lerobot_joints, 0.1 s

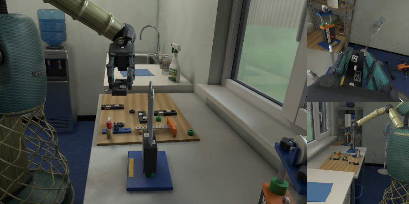R joints 139 26 33 102 77 93 127, 813 -371 319, 29 -84 -46, -95 -33 -1, 40. Torso joints 620. Base. Camera 1065 -972 494, -23 91 -35, 97 26 4
{"j1.pos": 139.0, "j2.pos": 26.3, "j3.pos": 32.6, "j4.pos": 101.9, "j5.pos": 76.6, "j6.pos": 93.1, "j7.pos": 127.0, "grip.pos": 35, "t1.pos": 619.9, "forward.pos": 0.0, "left.pos": 0.0, "turn_left.pos": 0.0}

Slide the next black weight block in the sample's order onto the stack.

{"j1.pos": 138.1, "j2.pos": 24.6, "j3.pos": 33.7, "j4.pos": 97.2, "j5.pos": 77.2, "j6.pos": 92.4, "j7.pos": 123.5, "grip.pos": 25, "t1.pos": 620.0, "forward.pos": -0.1, "left.pos": 0.0, "turn_left.pos": 0.0}
